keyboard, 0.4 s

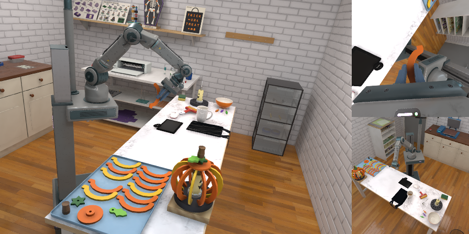R -44 489 1466, -60 79 -12, -68 -58 -45, 19. Base. Camera 738, 4 38 92, 99 -11 0

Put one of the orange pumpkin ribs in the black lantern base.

> w1 x19 B 75 4 5.6
